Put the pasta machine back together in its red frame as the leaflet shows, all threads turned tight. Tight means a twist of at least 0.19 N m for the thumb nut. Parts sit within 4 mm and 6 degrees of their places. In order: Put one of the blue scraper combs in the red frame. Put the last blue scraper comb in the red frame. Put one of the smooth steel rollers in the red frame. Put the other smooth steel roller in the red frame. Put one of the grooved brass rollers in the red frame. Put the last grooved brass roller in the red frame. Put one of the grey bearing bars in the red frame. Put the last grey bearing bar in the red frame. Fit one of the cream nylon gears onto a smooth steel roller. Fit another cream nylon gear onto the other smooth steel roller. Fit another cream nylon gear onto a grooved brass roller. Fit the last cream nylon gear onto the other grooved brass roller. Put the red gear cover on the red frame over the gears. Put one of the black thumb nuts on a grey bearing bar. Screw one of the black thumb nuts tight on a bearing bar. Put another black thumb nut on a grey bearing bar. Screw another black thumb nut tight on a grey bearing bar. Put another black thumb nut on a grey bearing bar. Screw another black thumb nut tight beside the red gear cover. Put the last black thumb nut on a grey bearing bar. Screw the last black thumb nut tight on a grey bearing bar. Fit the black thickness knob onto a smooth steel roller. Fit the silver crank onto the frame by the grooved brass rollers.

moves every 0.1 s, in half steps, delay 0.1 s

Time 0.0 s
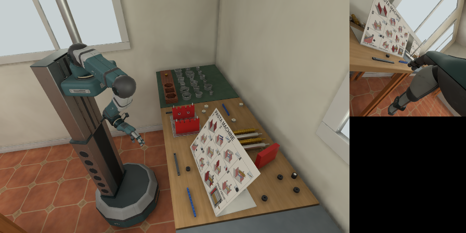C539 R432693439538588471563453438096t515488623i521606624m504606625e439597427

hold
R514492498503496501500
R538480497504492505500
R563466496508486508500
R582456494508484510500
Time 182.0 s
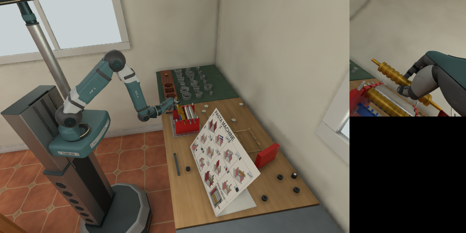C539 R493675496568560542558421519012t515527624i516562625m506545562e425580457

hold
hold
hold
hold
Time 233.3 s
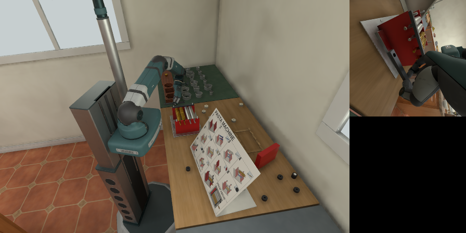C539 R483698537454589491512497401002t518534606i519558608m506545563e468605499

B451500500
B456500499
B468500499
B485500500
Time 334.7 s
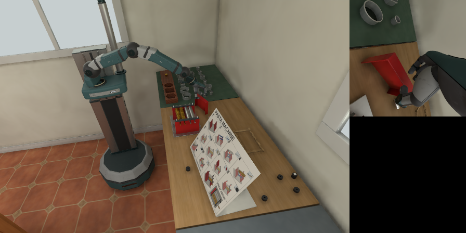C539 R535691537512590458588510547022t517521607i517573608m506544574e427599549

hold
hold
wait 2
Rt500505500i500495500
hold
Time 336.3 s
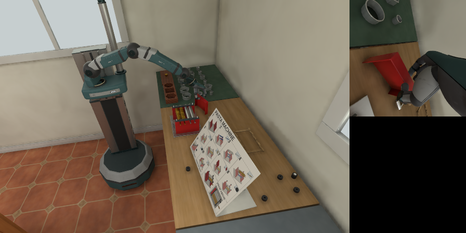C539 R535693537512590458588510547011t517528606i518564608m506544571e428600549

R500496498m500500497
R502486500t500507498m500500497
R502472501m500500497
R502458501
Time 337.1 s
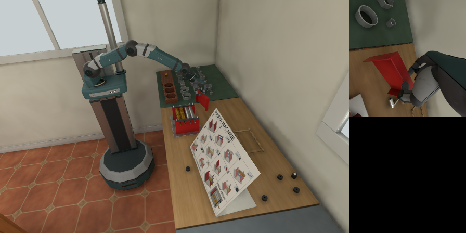C539 R536684537512590458587510547010t517529607i518564608m507544565e426596549

hold
R498494500
R498472500
R500446500
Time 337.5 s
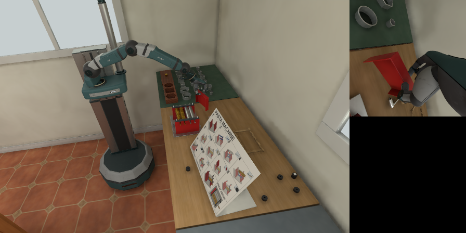C539 R536684537512590458587510547010t517529607i518564608m507545563e426596549

R500428500
R500428500
R500454500
R500482500
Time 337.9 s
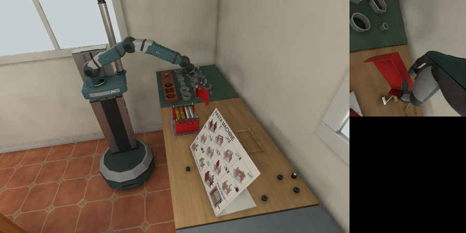C539 R536671537512590458587510547010t517529607i518564608m507545563e423590549

hold
hold
B501500500
B507500500
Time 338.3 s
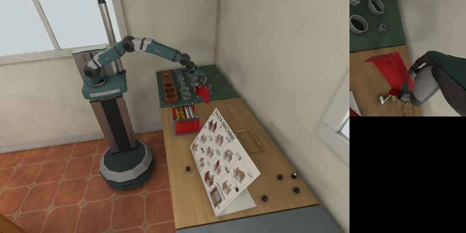C539 R536669537512590458587510547010t517529607i518564608m507545563e423589549

B518500500
R499500496 B532500500
B544500500
B554500500
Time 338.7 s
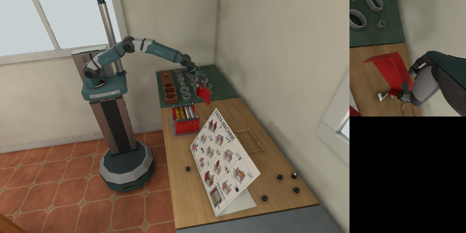C539 R538669529512590458587510547010t517529607i518564608m507545563e426589538

B560500500
B564500500
B565500500
B563500501
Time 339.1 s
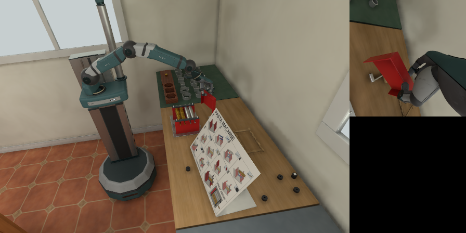C539 R544669507512590458587510547010t517529607i518564608m507545563e430589519

B557500501
B548500501
B537500500
B524500500
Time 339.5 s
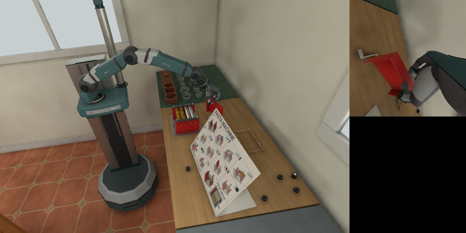C539 R550669484512590458587510548010t517529607i518564608m507545563e436589496

B512500500
B506500505
B510500513
B518500523
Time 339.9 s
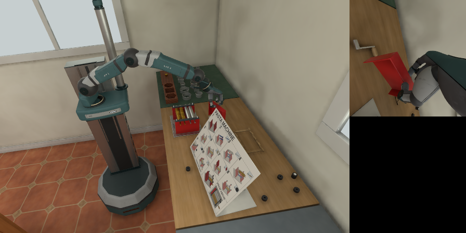C539 R551669478512590458587510548010t517529607i518564608m507545563e438589489

R501500498 B527501532
B535501542
B543502550
R500500500 B549502557
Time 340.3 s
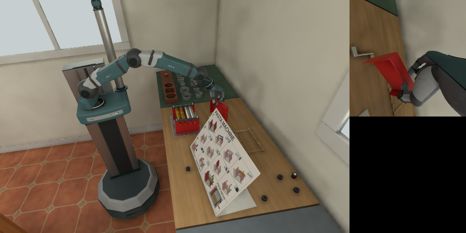C539 R557669486516590459582510556010t517529607i518564608m507545563e443589486

B555503564
B560504570
B565504575
R500500502 B568505578
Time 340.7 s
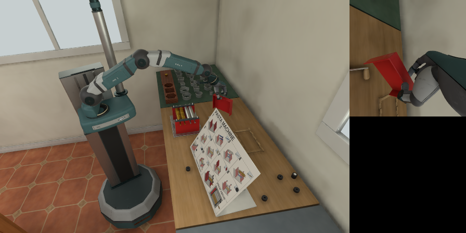C539 R565669501523590463571510570010t517529607i518564608m507545563e453589481

B570505581
R499498504500500500500 B571506583
B571506582
B570506581
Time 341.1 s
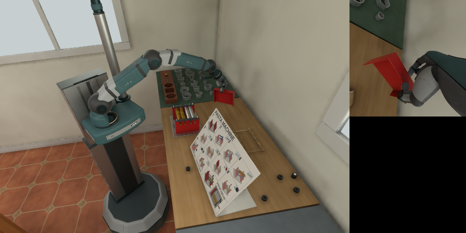C539 R572669523531590470552510585010t517529607i518564608m507545563e468589477

B569505578
B566505575
B562504571
R497500501 B558504566
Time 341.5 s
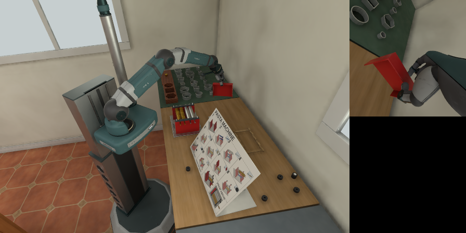C539 R573669545537590478531510595010t517529607i518564608m507545563e483589476

B551503559
B545503552
B538502543
R497498500 B531502535
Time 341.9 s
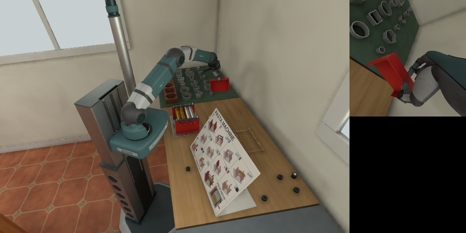C539 R571669562541590485513510599010t517529607i518564608m507545563e494589477

R500498497 B523501525
B514501515
R501498499 B505501507
hold
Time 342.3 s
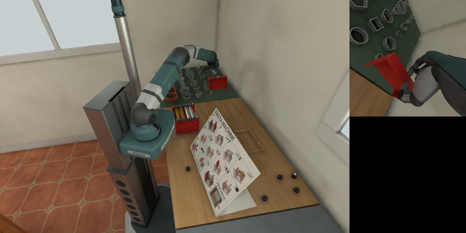C539 R570669569542590488506510599010t517529607i518564608m507545563e500589478

hold
R499498499
hold
hold
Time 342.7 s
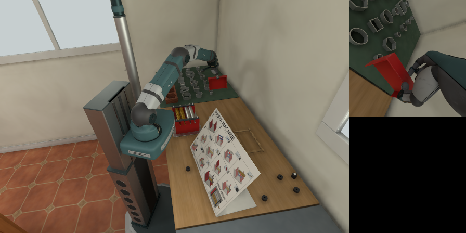C539 R569669569542590488505510599010t517529607i518564608m507545563e500589479

hold
hold
hold
R481504487 B500500500
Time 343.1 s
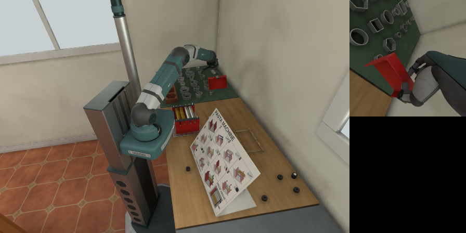C539 R569669569542590488505510599010t517529607i518564608m507545563e499589479

R460508478500498500500
R439512465500496500500
R425516457499496501500
R413522451500496503500
